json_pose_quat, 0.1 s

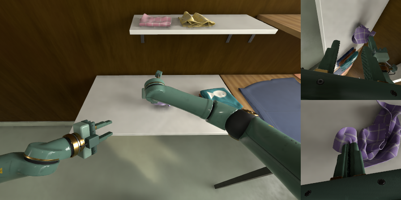R 612 -16 870, 64 0 -77, 1 -100 0, 2. L 397 169 900, 69 -49 -53, 61 -1 79, 39. Base. Head 0 48. Camera 161 0 1332, 67 0 -74, 0 -100 0
{"right": {"position": [0.612, -0.016, 0.870], "rotation": [0.000, -0.941, -0.004, -0.338], "gripper": 0.002}, "left": {"position": [0.397, 0.169, 0.900], "rotation": [0.462, 0.695, 0.533, 0.141], "gripper": 0.039}, "base": [0.000, 0.000, 0.000], "head": [0.002, 0.836]}

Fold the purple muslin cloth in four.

{"right": {"position": [0.612, -0.016, 0.891], "gripper": 0.000}, "left": {"position": [0.397, 0.169, 0.921], "rotation": [0.463, 0.695, 0.532, 0.142]}}
